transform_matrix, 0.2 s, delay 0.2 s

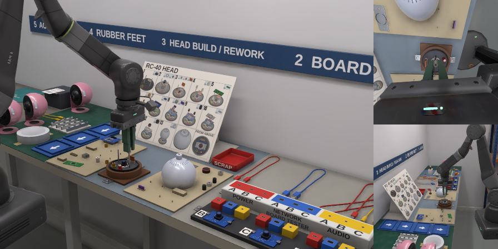R 394 -250 98, 0 0 -100, -100 3 0, 11. Base. Camera -630 -959 596, 84 43 -33, 45 -89 1
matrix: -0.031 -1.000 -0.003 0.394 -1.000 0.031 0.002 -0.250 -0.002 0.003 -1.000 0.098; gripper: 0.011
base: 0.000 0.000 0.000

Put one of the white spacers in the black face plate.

matrix: -0.031 -1.000 -0.003 0.394 -1.000 0.031 0.002 -0.249 -0.002 0.003 -1.000 0.092; gripper: 0.008
